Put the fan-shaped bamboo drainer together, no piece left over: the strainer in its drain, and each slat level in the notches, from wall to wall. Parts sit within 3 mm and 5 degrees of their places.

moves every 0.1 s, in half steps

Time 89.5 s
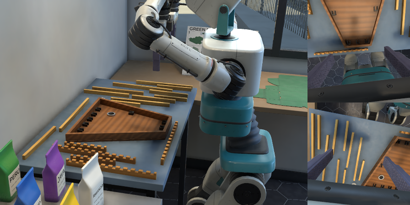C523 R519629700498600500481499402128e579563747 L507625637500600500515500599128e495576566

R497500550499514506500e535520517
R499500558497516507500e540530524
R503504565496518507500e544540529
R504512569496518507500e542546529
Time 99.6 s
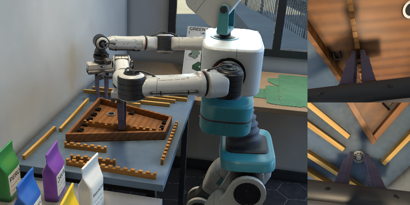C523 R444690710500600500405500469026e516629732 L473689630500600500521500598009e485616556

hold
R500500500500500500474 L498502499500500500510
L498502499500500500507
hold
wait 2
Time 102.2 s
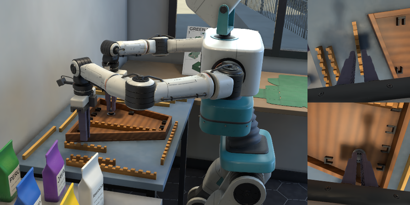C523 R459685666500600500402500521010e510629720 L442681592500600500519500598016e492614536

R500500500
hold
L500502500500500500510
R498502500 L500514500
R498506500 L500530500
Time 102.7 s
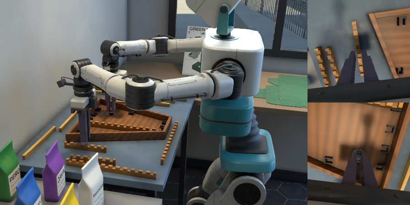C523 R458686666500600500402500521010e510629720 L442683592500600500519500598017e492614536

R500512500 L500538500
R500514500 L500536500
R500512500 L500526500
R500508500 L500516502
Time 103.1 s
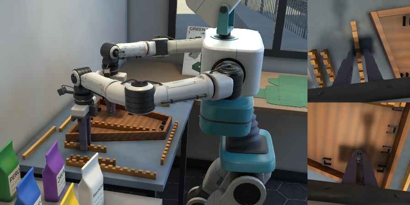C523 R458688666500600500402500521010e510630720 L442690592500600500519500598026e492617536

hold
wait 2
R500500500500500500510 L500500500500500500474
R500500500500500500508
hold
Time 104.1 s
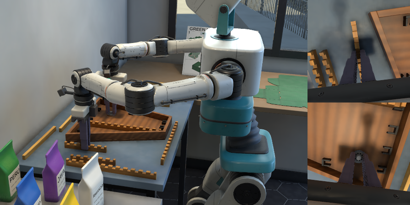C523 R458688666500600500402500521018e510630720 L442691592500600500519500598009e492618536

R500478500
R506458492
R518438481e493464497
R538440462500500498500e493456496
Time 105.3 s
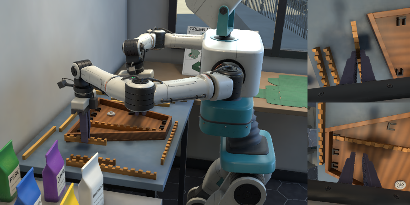C523 R493675632514599498403514521018e504618705 L443681594500600501519500598009e492614537

R579498424497500495500e493506444 L523452575498502492500e476470557
R575504425 L529480592498502490500
R573508426 L530500596498502492500
R565514436500500498500 L525516582
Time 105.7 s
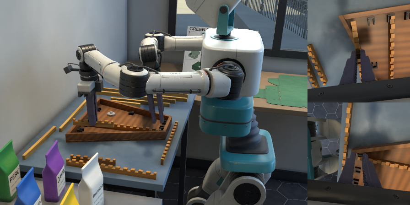C523 R510675615516599497404516521018e503618691 L449675612506600499521500598009e487610551

R550522449 L516532560500500498500
R532526468 L508536533
R515524484 L503532512
R505516495 L500518502
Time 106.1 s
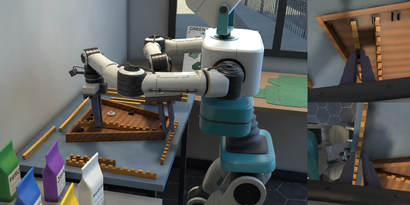C523 R518680607517599497404517521018e503621684 L451682621507600498521500598009e485614558

L500508500
hold
R500500500
hold
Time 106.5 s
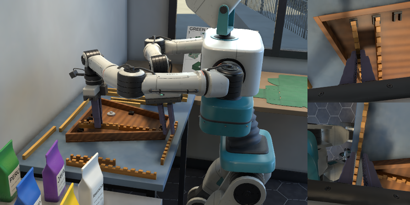C523 R518681607517599497404517521018e503621684 L451683621507600498521500598009e485614558

R500508500500500500508 L500502500
R504524499 L500506498
R506534499 L500512498
R506536499 L500516500
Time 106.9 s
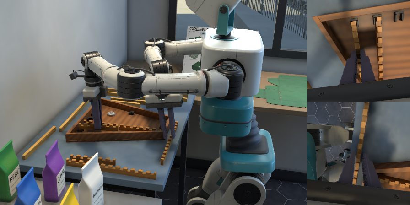C523 R519687607517599497404517521025e503624684 L451685620507600498521500598009e485615557

R506530499 L500514500
R504522499 L498510500
R502512500 L496508501501500504500
L498510500502500508500
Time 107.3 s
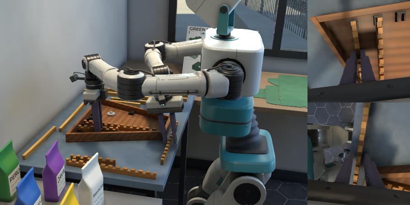C523 R520691607517599497404517521026e504626684 L451687621505600499521500598009e485616557

L498512500502500510500
L500512500502500508500
L500506500501500506500
L500502500
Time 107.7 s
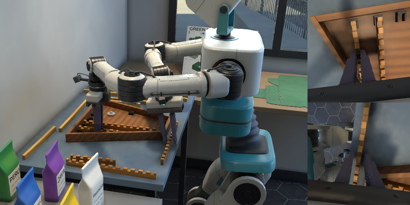C523 R520691607517599497404517521026e504626684 L451689621500600500521500598009e486617554

hold
hold
R500500500498500500474 L498502500500500500510
L498502500500500500507
hold
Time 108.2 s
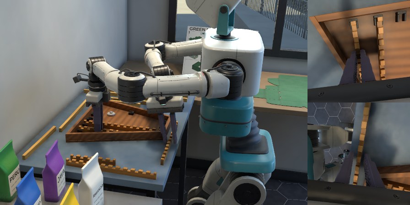C523 R520691607516599496404517520026e504626684 L451689621500600500521500598009e486617555

hold
hold
hold
L502492500
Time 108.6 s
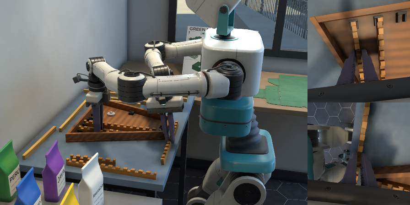C523 R520691607516599496404517520009e504626684 L451689621500600500521500598016e486617555

L500478500
R500492500 L503458493
R500478500 L506438480
R495456505500498500500 L512438454
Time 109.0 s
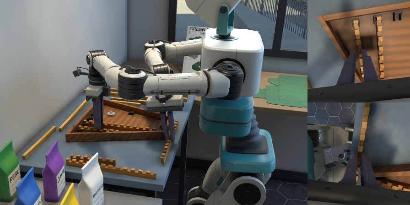C523 R520688607517599496404517521009e503625684 L451680619500600500521500598016e486613552

R489430513500494500500 L521462423500502500500
R474430531500478500500 L527484405
R455452556500456500500 L528494399
R444476570500440500500 L528498399500502498500e548500415
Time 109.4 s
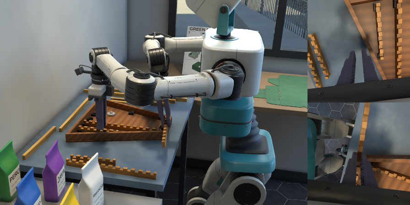C523 R514675614517599498401517503009e503619690 L456675599499600500522500598016e494611534

R442490571498434500500 L528500399e553500420
R445498564499434502500e504482542 L528500399500502498500e559502425
R446500560497436505500e504476542 L528502399e564504430
R448500559496436507500 L528504401498502500500
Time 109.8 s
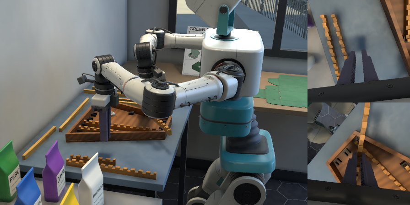C523 R502674628514599504412515455009e503615700 L463675577500600501523499597016e507612516

R448500559494434508500 L527506403498502500500
R448500557492434508500 L522514417
R447502555492436508500 L516522435
R446506560491438506500 L511526458
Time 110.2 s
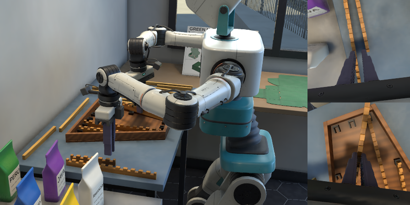C523 R490674641506600503443506418009e505616711 L468678559499600501524500597016e521614505

R445510562491440504500 L506524480
R450520557493450504500 L503516493
R460534542497466503500
R477536526500482502500
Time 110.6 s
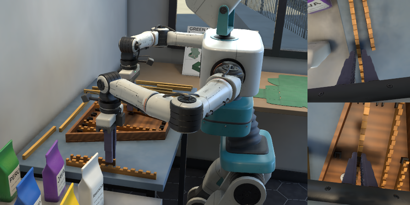C523 R480678652504600499474500403009e509619721 L468681556500600500524500597016e523615504

R492528510
R499516502 L500500502500502500500
R500508500500500500500
L500500500
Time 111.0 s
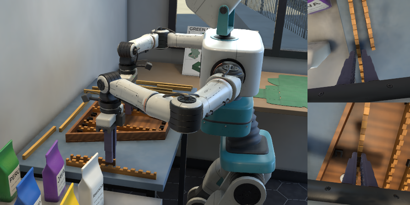C523 R478683655503600499479500402009e509621722 L469681556500600500525500597016e523615504

hold
hold
R500504500 L500516500500500500510
R500508500 L500530500
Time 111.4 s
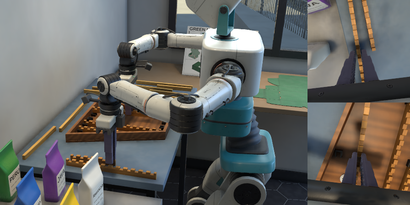C523 R478684655503600499479500402009e509621722 L469684556500600500525500597016e523615504

R500514500 L500536500
R500514500 L498534500
R498512500 L500526500
R496508501 L500516500
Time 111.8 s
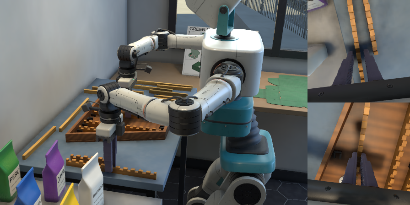C523 R478687655503600499479500402009e510623722 L468690556500600500525500597026e523617504

R498508500500500502500 L500508500
R500510500501500504500
R500512500501500504500 L500500500
R500510500501500504500
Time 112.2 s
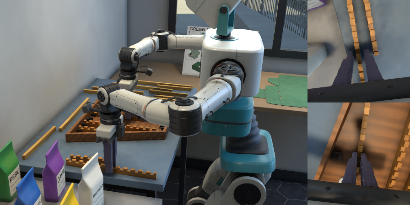C523 R478689655501600500479500402009e510624722 L468691556500600500525500597026e523617504

hold
hold
R500504500500500500510 L500500500500498500474
R500504500500500500507
hold
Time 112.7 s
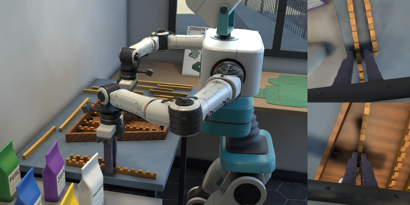C523 R478689655500600500479500402009e510624722 L469691556500600500524500597026e523617504

hold
hold
hold
R500496500 L500498500
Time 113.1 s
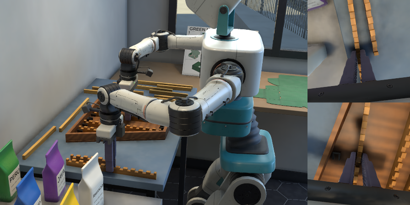C523 R478689655500600500479500402016e510624722 L468691556500600500524500597009e523618504

R500482500 L500486500
R501464504 L499470502
R508444517 L501446514
R517432537 L503430532e482476512
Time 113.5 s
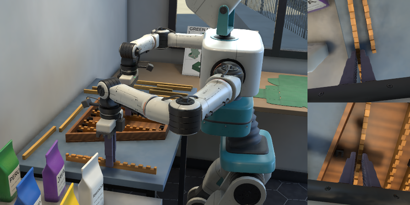C523 R478684655500600500479500402016e510620724 L468686557500600500524500597009e522616505

R532450567 L506438560500500498500
R544476591500502500500 L508460586
R548492602 L509480601500500498500
R550498601 L507492603500500498500
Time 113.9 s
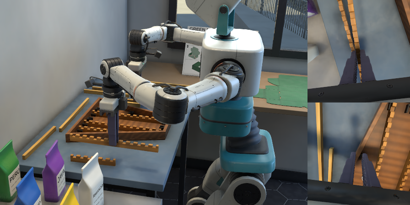C523 R487675674499600500478500402016e521617741 L470674574501600499524500597009e511612513

R552502601500502498500 L507498603501498498500
R550502601 L510500604501498498500e440486569
R548500602502502500500 L510502604
R548500602502502500500 L507500603500498498500
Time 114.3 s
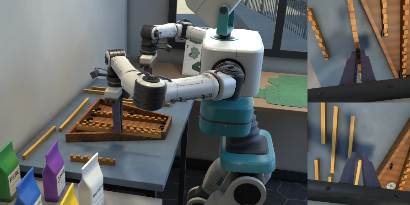C523 R498675697499600499477499403016e541618758 L472674597502600499523501597009e498610528

R550500601501502498500 L509500603
R550500601501502498500 L509500603
R548504600 L507500603
R545508596500502500500 L507502603502498500500
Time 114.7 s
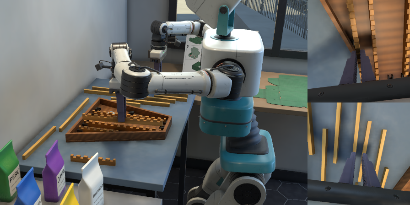C523 R509675719500600500476500403016e566618767 L474674620503600499522501598009e488609548

R539516579 L508508599
R530524559502502500500 L507516591
R516526533 L506528569
R506522515 L504534544e495510542
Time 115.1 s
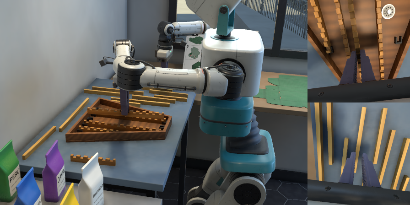C523 R516679732500600500475499403016e582617768 L475677638504600499521500598009e484611566

R501512504 L501530520
L499522504
L500512500
hold
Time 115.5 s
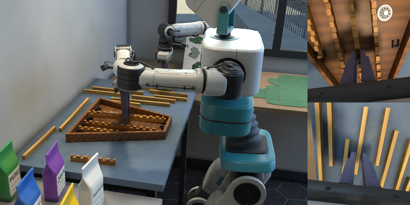C523 R516681733500600500475500403016e582617768 L476683642504600499521500598009e484613569

hold
R500516500500500500510 L500504498
R500534500 L498508499
R500540500 L498514500
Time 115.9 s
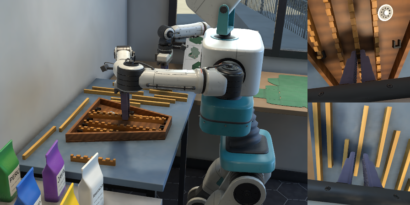C523 R516685733500600500475500403026e582618768 L476684642504600499521500598009e484613568

R500536500 L500516500
R500528500 L500512500
R500516500 L498508500
R500508500 L498510500501500504500
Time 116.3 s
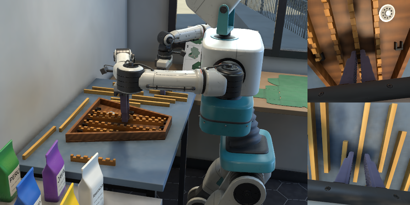C523 R516691733500600500475500403026e582618768 L475687642504600499521500598009e484615569

L498512500501500506500
L498510500501500504500
L498508500500500502500
hold
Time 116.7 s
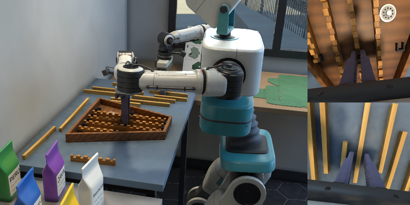C523 R516691733500600500475500403026e582618768 L475689642500600500521500598009e484615568

hold
R500500500500500500474 L498502500500500500510
L498502500500500500507
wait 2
L500502500
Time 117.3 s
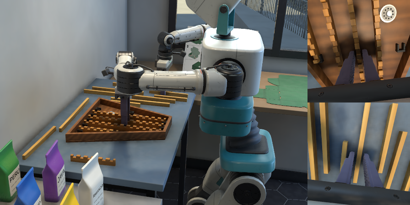C523 R516691733500600500475500403012e582618768 L475689642500600500521500598019e484615568

hold
R500496500 L500498500
R500484500 L500486500
R500468498 L500470498
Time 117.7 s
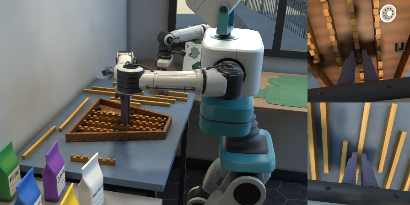C523 R516690733500600500475500403010e582618768 L475688642500600500521500598016e484615568

R494446485500502498500 L497448488
R490430467500506498500 L496434472
R484440438500520500500 L487448443500498500500
R478462413500534500500e414496493 L482472414
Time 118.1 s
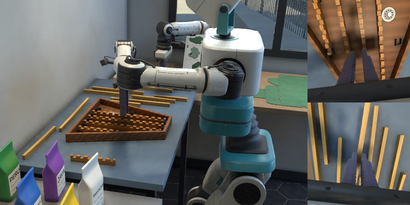C523 R514677725500600500467500405010e575618768 L474676636500600500520500598016e485609561

R473482400500544500500e398494485 L479490400
R472494396500552500500e394496477 L477498399500498500500
R474500397498556500500 L477500401
R474500397498558500500 L479498400
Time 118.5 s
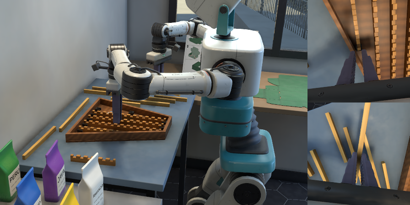C523 R508675703500600501435501424010e551617763 L469675614500600501519499598016e490610541

R474500395498560500500 L479500400500498498500
R472500396498560500500 L477502401498496499500e541498431
R472500398498560500500e408496433 L477502401
R472500398498560500500e417492425 L479500400498498500500
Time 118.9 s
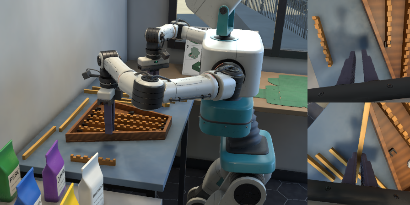C523 R503675683501600501411501455010e529617749 L464675594500600500517500598016e500610525

R472500398499558502500e427488423 L479504402
R474502397499556502500e434494419 L479512410500498500500
R475502401498552500500 L483518428
R476506407498546500500 L488524447
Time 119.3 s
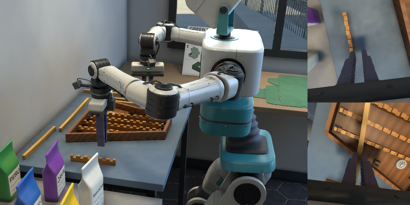C523 R496675658500600500400500501010e513615730 L460677572500600501516499599016e509612515

R480516424498534500500 L494526473
R485524446499524502500 L498520490
R492524473499514502500
R498520492
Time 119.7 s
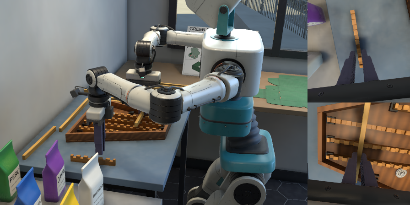C523 R493679645500600500402500521010e508617719 L459681568500600500516500599016e510613513

R498512500
hold
R500500500
hold
L500504500500500500510
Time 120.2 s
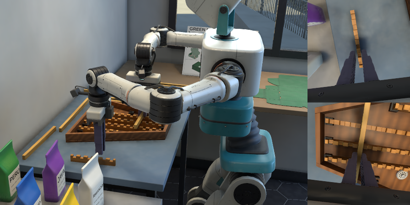C523 R492681645500600500402500521010e508618719 L459681568500600500516500599016e510613514

R500504500 L500516500
R500508500 L500530500
R500514500 L500536500
R500518500 L500536500
